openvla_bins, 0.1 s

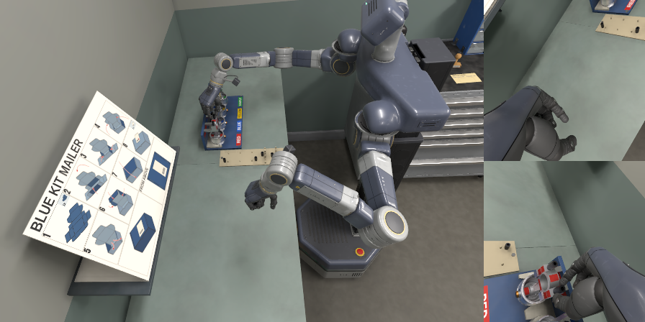R -128 -209 1385, 9 63 77, -71 59 -40, 6, tips 16 32 124, 15 61 126, 7 45 72, -9 41 65, -21 40 57. L 78 137 963, 32 69 65, 84 11 -53, 12, tips 15 -27 124, 15 -65 125, 7 -43 74, -10 -40 66, -22 -39 60. Base. Camera 1074, -9 -63 -77

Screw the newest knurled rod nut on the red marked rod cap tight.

128 128 128 128 128 128 20 125 129 128 131 127 128 128 128 128 128 128 128 128 128 128 128 128 128 128 128 128 31 128 128 128 128 128 128 128 128 128 128 128 128 128 128 128 128 128 128
